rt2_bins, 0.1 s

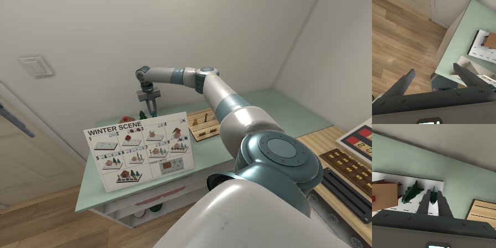R 723 -396 92, 0 0 -100, -35 -94 0, 22. L 684 160 308, -1 1 -100, 9 -100 -1, 128. Base. Head -47 44. Camera 113 -61 629, 49 -53 -70, -73 -68 0

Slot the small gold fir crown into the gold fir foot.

0 127 128 142 127 127 130 211 128 128 128 128 128 128 0 128 128 128 128 128
